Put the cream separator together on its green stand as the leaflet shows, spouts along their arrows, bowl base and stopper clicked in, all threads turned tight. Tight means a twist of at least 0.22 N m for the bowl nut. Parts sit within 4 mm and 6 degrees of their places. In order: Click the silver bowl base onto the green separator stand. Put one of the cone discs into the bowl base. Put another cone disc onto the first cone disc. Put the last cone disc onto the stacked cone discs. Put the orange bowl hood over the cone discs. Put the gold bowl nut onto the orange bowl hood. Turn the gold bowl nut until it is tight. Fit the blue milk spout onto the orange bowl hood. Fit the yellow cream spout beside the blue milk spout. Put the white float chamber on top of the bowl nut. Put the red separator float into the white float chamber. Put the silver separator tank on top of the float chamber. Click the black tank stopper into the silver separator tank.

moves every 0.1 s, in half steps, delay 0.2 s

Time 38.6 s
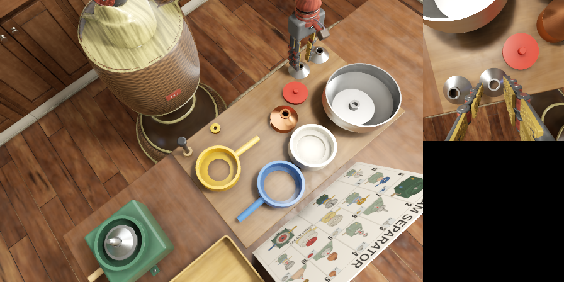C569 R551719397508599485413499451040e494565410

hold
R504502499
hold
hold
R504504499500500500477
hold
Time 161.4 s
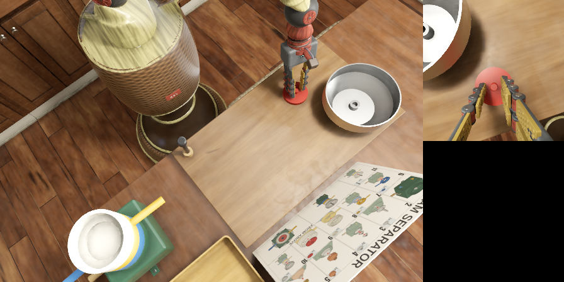C569 R545723374510597476408500461030e491568400

hold
hold
R505504497500500500478
hold
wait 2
R504504499
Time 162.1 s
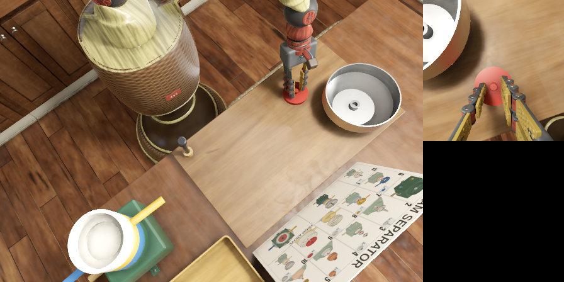C569 R545723374510597476408500461029e491568400

hold
hold
hold
hold
hold
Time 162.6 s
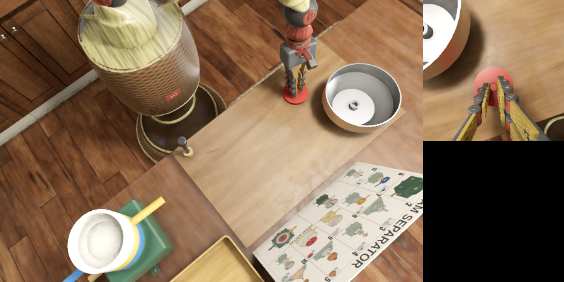C569 R545723374510597476408500461015e491568401

hold
hold
R502484499
R500464494
R480450476500506500500
R453450454501514502500
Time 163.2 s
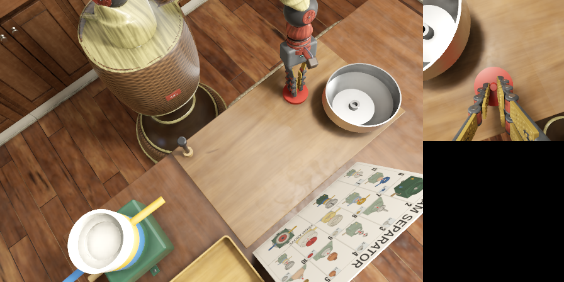C569 R545721374510596476408500461014e491568401

R434446432502520501500
R422442420499524502500
R417442417499526502500
R417440419499526502500
R419440417499526502500
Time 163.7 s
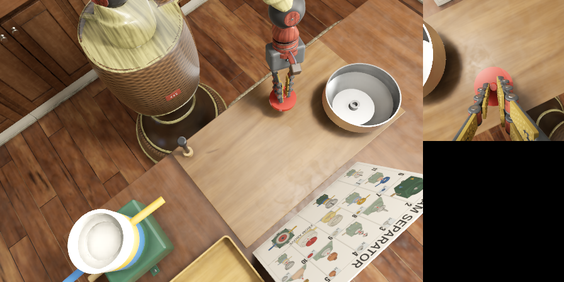C569 R530707359507597475403501475014e477556396

R417440417497526503500
R417440417497524503500
R417438419499524504500
R417438417499526504500
R420438415499526502500
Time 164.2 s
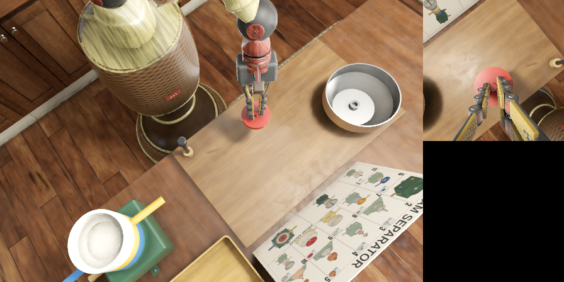C569 R508691338502597475400501496014e457546392

R417440417499526502500
R417438417499526504500
R417436417497526503500
R419438417497526503500
R420438415499524504500
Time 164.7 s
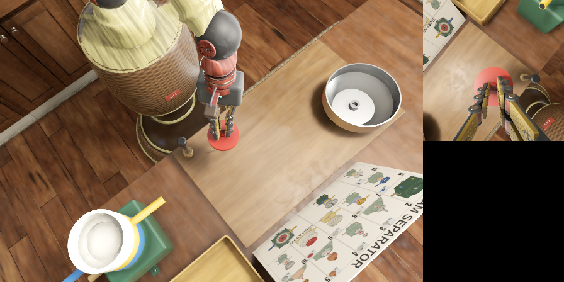C569 R486674317496597475402501518014e441540392

R420438415499524504500
R418442413499526502500
R414448412498526501500
R413458409499526502500
R410466406499528504500
